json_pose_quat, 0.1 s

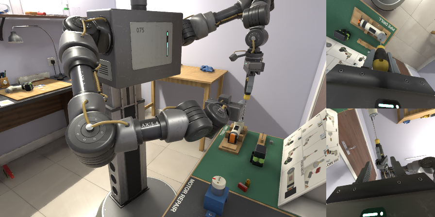R 442 95 1034, -21 98 -6, -98 -21 0, 54. L 410 304 1033, 1 0 -100, -56 83 -1, 32. Base. Camera 744 -547 1291, -65 65 -39, 70 71 1
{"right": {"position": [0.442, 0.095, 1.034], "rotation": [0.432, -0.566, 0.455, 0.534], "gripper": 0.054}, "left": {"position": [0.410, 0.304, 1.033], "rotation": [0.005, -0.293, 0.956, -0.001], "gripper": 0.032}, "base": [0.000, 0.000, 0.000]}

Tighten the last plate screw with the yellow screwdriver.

{"left": {"position": [0.409, 0.305, 1.038], "rotation": [0.002, -0.493, 0.870, -0.003], "gripper": 0.023}}
